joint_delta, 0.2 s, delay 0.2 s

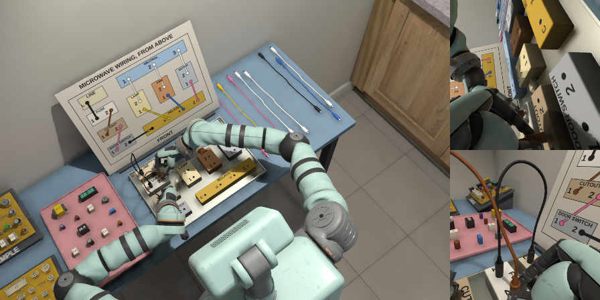R joints 66 38 -55 77 114 -53 25, 560 -3 57, -35 54 -77, 82 57 3, 0, tips 14 31 104, 14 49 106, 5 38 53. L joints 74 42 -76 121 48 -96 62, 490 45 59, 53 36 -77, -59 81 -2, 0, tips 13 -31 104, 13 -49 105, 6 -37 54. Torso joints 236. Base. Camera -75 102 1289, 42 -23 -88, -57 -82 -6

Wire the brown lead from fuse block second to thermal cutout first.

R495493500489500500490501t502523489i504475487m500500500 L492500495493486511496500t503477490i505524488m500500499
